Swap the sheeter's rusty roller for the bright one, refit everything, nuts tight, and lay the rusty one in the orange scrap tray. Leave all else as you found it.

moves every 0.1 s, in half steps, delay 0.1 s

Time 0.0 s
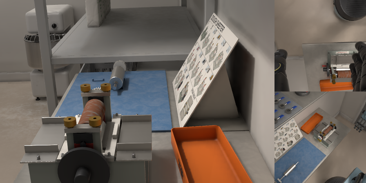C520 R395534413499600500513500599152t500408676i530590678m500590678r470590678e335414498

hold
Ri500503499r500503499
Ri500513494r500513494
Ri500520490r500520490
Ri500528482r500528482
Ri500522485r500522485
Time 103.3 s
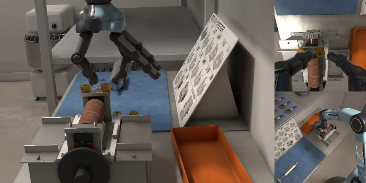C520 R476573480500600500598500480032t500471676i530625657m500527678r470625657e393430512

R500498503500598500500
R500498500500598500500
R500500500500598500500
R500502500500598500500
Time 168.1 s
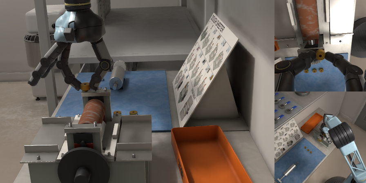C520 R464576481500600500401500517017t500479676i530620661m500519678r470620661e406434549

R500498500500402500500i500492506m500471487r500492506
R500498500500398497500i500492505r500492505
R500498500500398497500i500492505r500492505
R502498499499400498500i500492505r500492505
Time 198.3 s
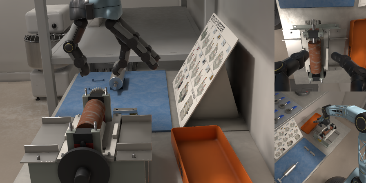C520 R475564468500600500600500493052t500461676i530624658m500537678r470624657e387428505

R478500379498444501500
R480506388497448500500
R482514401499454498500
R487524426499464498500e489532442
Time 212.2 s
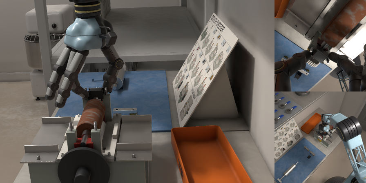C520 R470580480500600500417500445040t500466675i530606671m500530678r470605672e404433535

R499498498500448500500
R500498500500436500500i500496502
R501498502499434498500t500506499i500495502m500489498
R501500502499434498500t500505499
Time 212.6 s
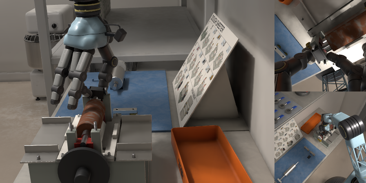C520 R470580480500600500443500418030t500471674i530602673m500524676r470600675e402432531

R499498498500434500500t500505499i500496502m500493499
R499500498500434500500t500506499i500495502m500494499
R500500500500440500500m500494499
R498500501500462500500t500505500
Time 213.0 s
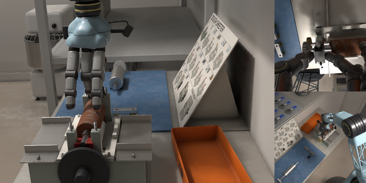C520 R470580480500600500488500401022t500475674i530596676m500520676r470600675e399431526

Rt500505499m500493498
Rm500492498
Rt500505499
R500498500t500506499i500501500m500490497
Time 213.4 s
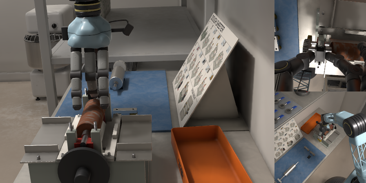C520 R469580480500600500499500400021t500476674i530594676m500520677r470600675e398430524

R501488502t500508498m500487496
R501476502500498500500t500509497m500486495
R500456503500494500500t500509497i500499500m500485495
R498444510500490500500t500510497
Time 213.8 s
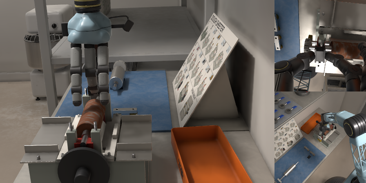C520 R470576480500600500500500400020t500476675i530595676m500520677r470600675e397429525

R494444538500478500500
R494454572500464500500
R490470603500454500500
R488486620500450500500
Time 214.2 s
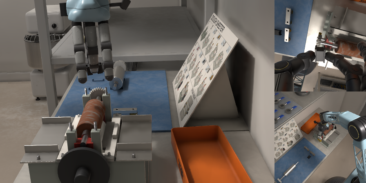C520 R469566491501600500519500402019t500477675i530594676m500520677r470600675e389423529

R489502627500448500500
R491514626498446501500
R491532623500446503500
R493548619501448502500
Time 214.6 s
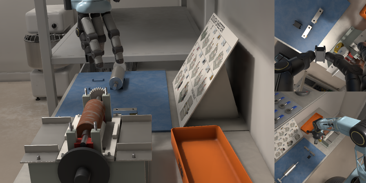C520 R466567517500600499555499417019t500477675i530594676m500520677r470600675e383419537

R494564610503448500500
R495576602502448499500
R495588593500448500500
R498594587500448500500e564540510
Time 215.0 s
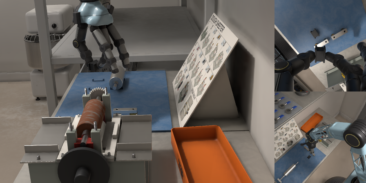C520 R464581539500600499582500443019t500477675i530594676m500520677r470600675e389422542

R499596578502448499500
R498596568502452499500
R498590555502458499500
R500582538502464499500
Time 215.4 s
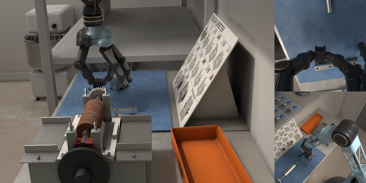C520 R464602555500600500597500477019t500477675i530594676m500520677r470600675e403432545

R499566518502474499500
R499550506502482499500
R500532503
R500518500499498498500t500507498m500488496
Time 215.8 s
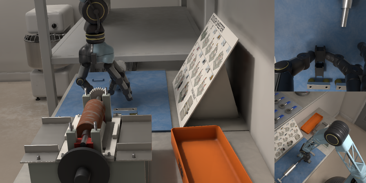C520 R464615559500600500600500495019t500477675i530594676m500520677r470600675e414441546

Rt500502500m500496499
Rt500499500m500501500
hold
Rt500499500m500501500
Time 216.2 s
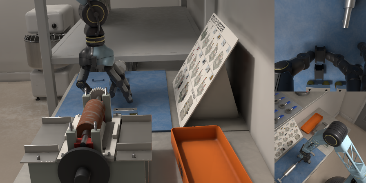C520 R464616559500600500600500495022t500476675i530594676m500522678r470600675e415442548

Rt500499500
Rt500497500m500502500
Rt500495499m500504499
Rt500496500
Ri500514493m500504500r500511493
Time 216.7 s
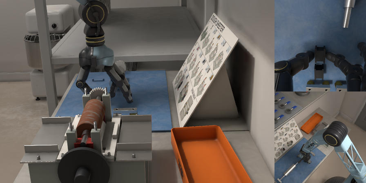C520 R464616559500600500600500495027t500473675i530594676m500523678r470600675e415442548

Rt500499501i500520489r500518488
Rt500499501i500517490m500502501r500519487
Ri500516489r500514489
Ri500512491r500509493
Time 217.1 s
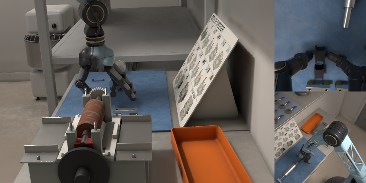C520 R464616559500600500600500495033t500471675i530611668m500527678r470615665e415442548

Ri500510493r500506495
R500498500i500506495
R500488500
R499476498r500502498
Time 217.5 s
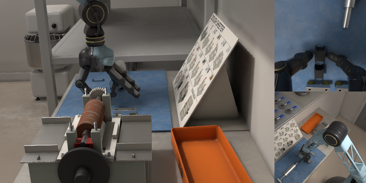C520 R464616559500600500600500495034t500470676i530623658m500528678r470624658e415442548

R499458498i500501499
R499444498
R500446500
R498458501
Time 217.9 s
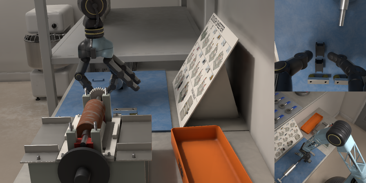C520 R464608559501600500600499495034t500470676i530624657m500528678r470623659e409437546

R501478502
hold
hold
hold
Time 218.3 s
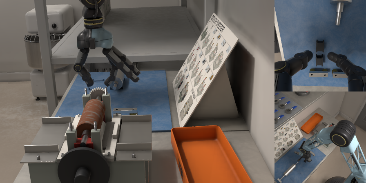C520 R464602559500600500600500495034t500470676i530625657m500528678r470623659e406433546

Rt500499500m500501500
Rt500491504i500495504m500509503r500498502
Rt500470507i500485512m500526505r500488509
Rt500451504i500474518m500547503r500477515
Rt500446497i500471517m500549498r500472516
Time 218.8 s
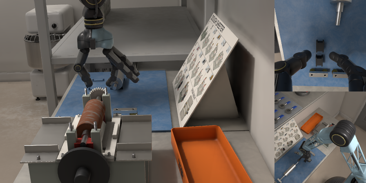C520 R464602559500600500600500495051t500462679i530620661m500536681r470619662e406434546

Ri500478511r500481509
Rt500477494m500522495
Rt500489496
Rt500495498
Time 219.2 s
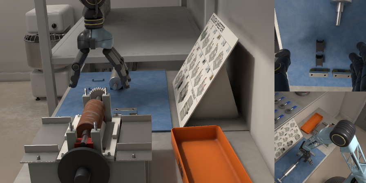C520 R464602559500600500600500495149t500412678i530592677m500585679r470591678e406434546

R499498498t500500499i500497501m500499500r500498500
R499490496t500504499i500494500m500494500r500494500
R499478493t500508500i500491500m500490500r500491500
R501462482t500510500i500489500m500489500r500490500
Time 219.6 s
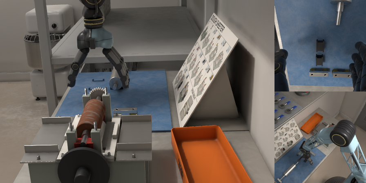C520 R464602559500600500600500495152t500410676i530588678m500588679r470588678e405433546

R502450470t500511500i500489500m500489500r500490500
R501438453t500509500i500489500m500490500r500490500
R501430440t500507500i500489500m500489500r500489500
R501422425t500506500i500489500m500489500r500489500
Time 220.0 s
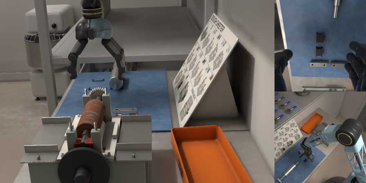C520 R464592553500600500600499495128t500422676i530574678m500574679r470575678e398428542

R502418413t500506500i500489500m500489500r500489500
R502420403t500507499i500489500m500489500r500489500
R503428398t500508499i500488500m500489500r500489500
R506440393t500509499i500488500m500489500r500489500
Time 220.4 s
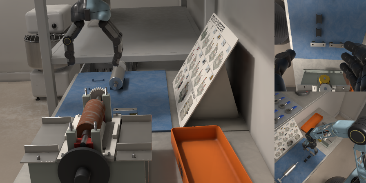C520 R464575536501600500600499495109t500429677i530561678m500561678r470562678e386420533

R505454385t500509500i500488500m500489500r500488500
R506468380t500510500i500489500m500489500r500488500
R506480377t500510500i500495500m500495500r500495500
R508492376t500511500i500496500m500495500r500495500e503514446
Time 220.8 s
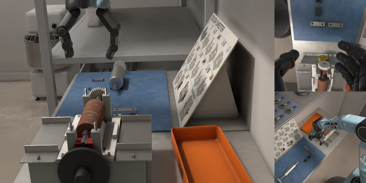C520 R466565512500600500600500495087t500438676i530548678m500548678r470549678e380419526

R507498374t500510500
R504500374t500510500
R506502377t500502500i500497500m500498500r500497500
R505508385t500501500i500499500m500500499r500499500
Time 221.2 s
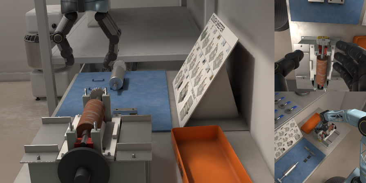C520 R467563486500600500600500495071t500449676i530544678m500544679r470544678e381422514

R506514395t500502500
R503524418t500503500i500499500m500499500r500499500
R504530441t500508499i500497499m500497500r500496499
R502532465t500502500i500501500m500500501r500500499
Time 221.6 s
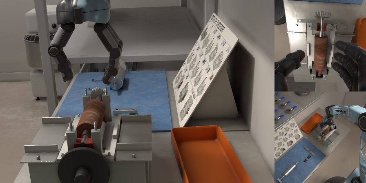C520 R469566464500600501600500495068t500451676i530543678m500543678r470543678e385428503

R502528483t500501500i500501500m500501500r500501500
R499518496
hold
hold
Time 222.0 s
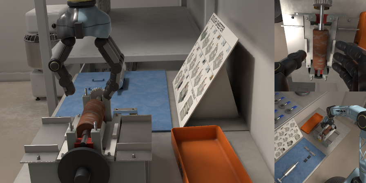C520 R469572459500600500600500495065t500454676i530543678m500543678r470543678e388431500

R500498500
R500502500500498500500
R500512500
R500526500
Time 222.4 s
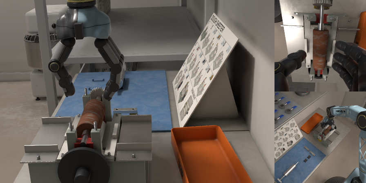C520 R469572459500600500600500496065t500454676i530543678m500543678r470543678e388431500

R500544500
R502556499
R500556500
R500548500
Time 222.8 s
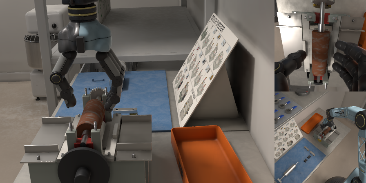C520 R469581459500600500600500496065t500454676i530543678m500543678r470543678e391435498

R498534501
R500520500
R500508500
hold
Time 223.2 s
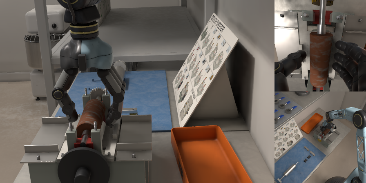C520 R469588459500600500600500496065t500454676i530543678m500543678r470543678e395438496

hold
Rt500504500i500497500m500496500r500496500
Rt500505500i500495500m500495500r500495500
Rm500495500r500495500
Rt500505500i500495500m500495500r500495500
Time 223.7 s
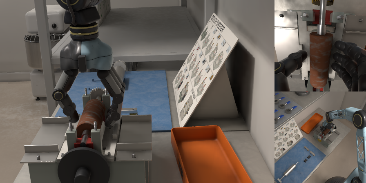C520 R469589459500600500600500496059t500457676i530540678m500540678r470540678e395438496

Rt500505500i500495500m500495500r500495500
Rt500505500i500495500m500495500r500495500
Rt500505500i500495500m500495500r500495500
Rt500505500i500495500m500495500r500495500
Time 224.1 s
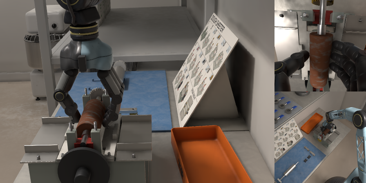C520 R469589459500600500600500496049t500462676i530535678m500535678r470535678e395438496

Rt500501500i500499500m500495500r500495500
Rt500506498i500497499m500497499r500497499
Rt500517495i500492498m500492498r500492498
Rt500528490i500486496m500487496r500487496
Rt500529490i500485496m500485496r500485496
Rt500529490i500484496m500484496r500484496
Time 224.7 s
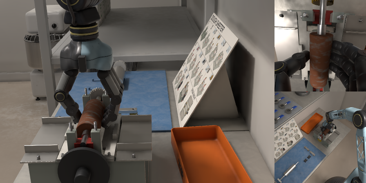C520 R469589459500600500600500496043t500466675i530533678m500532678r470532678e395438495

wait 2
R500492500
R500482500
R500464500
R498442501
R500416503
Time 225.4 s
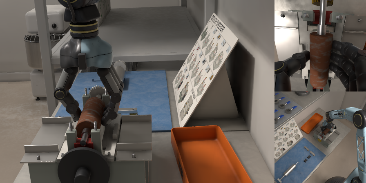C520 R469586459500600500600500496043t500466675i530532678m500532678r470532678e394437496

R503404510
R510406541
R518420580
R528444611
